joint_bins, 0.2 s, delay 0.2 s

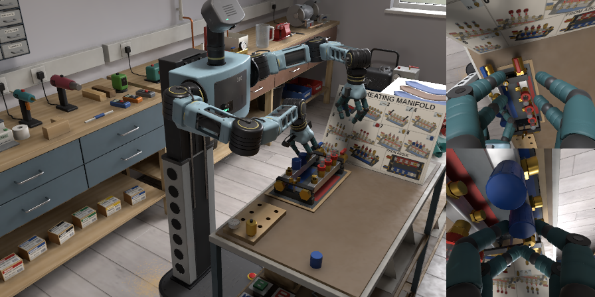R joints 82 8 -93 104 -107 67 113, 358 144 108, 8 38 -92, -97 25 2, 25, tips 19 -19 130, 19 22 131, -19 5 126, -19 -5 125. L joints 106 61 -95 104 -80 97 28, 463 281 230, 0 0 -100, 97 -26 0, 37, tips 19 27 131, 19 -27 131, -19 -26 131, -19 27 131. Torso joints 738. Base. Camera 996 -1211 889, -54 71 -46, 80 60 -2

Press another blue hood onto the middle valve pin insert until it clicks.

128 128 127 128 127 128 128 48 128 106 138 128 161 146 128 147 139 128 110 140 128 128 128 128 128 128 128 85 128 128 128 128 128 128 128 128 128 128 128 128 128 128 128 128
